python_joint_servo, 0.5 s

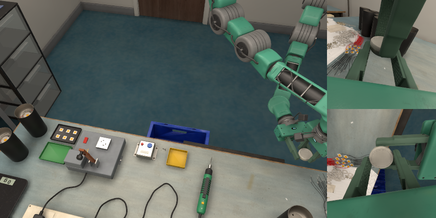R joints -21 34 35 29 139 121 58, 592 -7 926, 1 1 -100, -98 -20 -1, 46. L joints -34 -16 47 46 -93 -41 -61, 600 -8 910, 100 0 -3, 0 -100 -1, 41. Torso joints 324. Base. Camera 946 -565 1751, -61 7 -79, 13 99 -1
right.servo_j([-0.368, 0.591, 0.614, 0.512, 2.420, 2.113, 1.017])
right.gripper.move(0.046)
left.servo_j([-0.597, -0.274, 0.827, 0.808, -1.631, -0.718, -1.072])
left.gripper.move(0.041)
torso.move(0.324)
base.move(0.000, 0.000, 0.000)

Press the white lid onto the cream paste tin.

right.servo_j([-0.363, 0.634, 0.585, 0.483, 2.421, 2.113, 1.011])
right.gripper.move(0.037)
left.servo_j([-0.599, -0.236, 0.777, 0.803, -1.690, -0.737, -0.999])
left.gripper.move(0.033)
